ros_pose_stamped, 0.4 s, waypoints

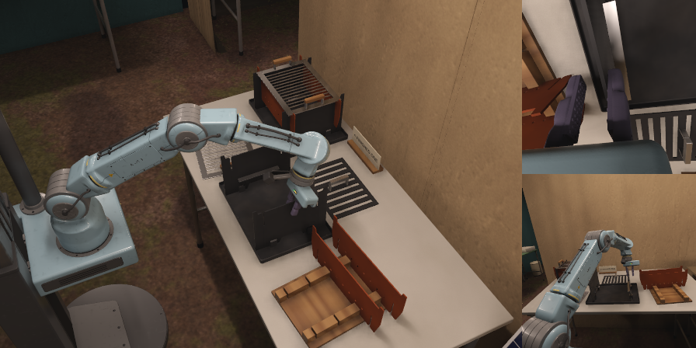R 616 -241 144, -35 -4 -94, 0 100 -4, 23. Base. Camera 161 -1140 1300, 27 65 -72, 91 -40 -2
pose: {position: {x: 0.6164, y: -0.2406, z: 0.1442}, orientation: {x: -0.003, y: -0.984, z: 0.021, w: 0.175}}
gripper: {position: 0.0230}
base: {forward: 0.0000, left: 0.0000, turn_left: 0.000}

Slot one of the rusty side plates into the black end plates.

pose: {position: {x: 0.6175, y: -0.2473, z: 0.1917}, orientation: {x: 0.021, y: -0.983, z: 0.025, w: 0.179}}
